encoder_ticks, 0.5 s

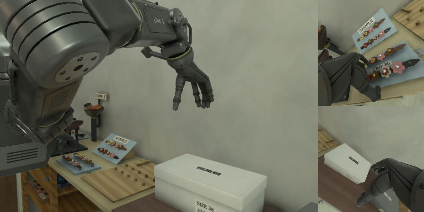R joints 36 121 -11 124 112 -65 26, 372 -372 419, 0 0 -100, 100 0 0, 81, tips 13 -10 103, 18 89 104, 3 90 105, -11 90 102, -24 88 86. L joints 85 99 -114 122 38 -43 65, 390 443 83, -1 0 -100, -96 -29 1, 42, tips 12 -2 97, 13 -76 99, 6 -37 62, -8 -33 55, -18 -33 50. Torso joints 757. Base. Camera -104 -767 494, 68 72 -13, 73 -68 2
2462,3424,1922,3453,3318,1314,2340,81,13,-10,103,18,89,104,3,90,105,-11,90,102,-24,88,86,3018,3179,755,3439,2484,1554,2784,42,12,-2,97,13,-76,99,6,-37,62,-8,-33,55,-18,-33,50,757,0,0,2048

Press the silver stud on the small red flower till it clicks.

2461,3426,1915,3457,3315,1322,2342,81,13,-10,103,18,89,104,3,90,105,-11,90,102,-24,88,86,3001,3352,904,3406,2948,1619,2141,41,13,-2,98,13,-75,98,6,-37,62,-8,-33,55,-18,-33,50,759,0,0,2048
